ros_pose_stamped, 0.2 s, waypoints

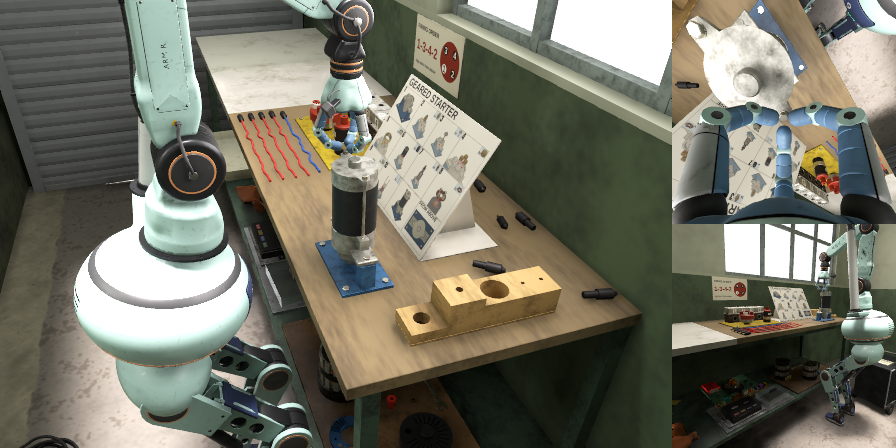R 265 11 1028, 0 0 -100, -34 94 0, 13, tips 0 -15 133, 12 8 133, -12 7 133. Base. Camera -69 -933 1509, 26 79 -55, 95 -31 0
pose: {position: {x: 0.2648, y: 0.0113, z: 1.0281}, orientation: {x: -0.175, y: 0.985, z: -0.001, w: 0.002}}
gripper: {position: 0.0134}
thumb: {thumb_x: 0.0000, thumb_y: -0.0150, thumb_z: 0.1327}
index: {index_x: 0.0125, index_y: 0.0076, index_z: 0.1331}
middle: {middle_x: -0.0125, middle_y: 0.0072, middle_z: 0.1330}
base: {forward: 0.0000, left: 0.0000, turn_left: 0.000}

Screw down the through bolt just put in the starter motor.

pose: {position: {x: 0.2648, y: 0.0112, z: 1.0241}, orientation: {x: -0.400, y: 0.917, z: -0.003, w: -0.001}}
gripper: {position: 0.0068}
thumb: {thumb_x: 0.0000, thumb_y: -0.0100, thumb_z: 0.1327}
index: {index_x: 0.0074, index_y: 0.0046, index_z: 0.1331}
middle: {middle_x: -0.0075, middle_y: 0.0042, middle_z: 0.1330}
base: {forward: 0.0000, left: 0.0002, turn_left: 0.000}
